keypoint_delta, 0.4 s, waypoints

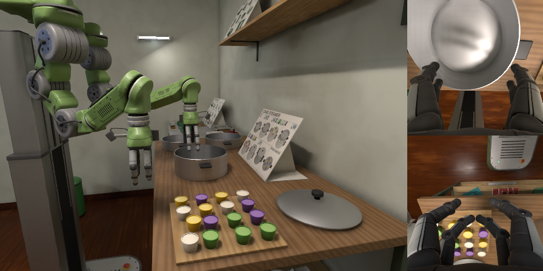R -184 255 640, 0 100 0, -19 0 98, 50, tips 18 -33 147, 18 33 147, -18 8 147, -18 -8 147. L -60 256 1002, -1 100 0, 19 0 -98, 126, tips 18 74 147, 18 -74 147, -18 -74 147, -18 74 147. Base. Camera 1242, 0 21 98, 100 2 0

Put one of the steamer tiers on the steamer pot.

R497498502499500505501501496t500500500i500501500m500500500r500500500 L497498502501500500501501500 B514486497
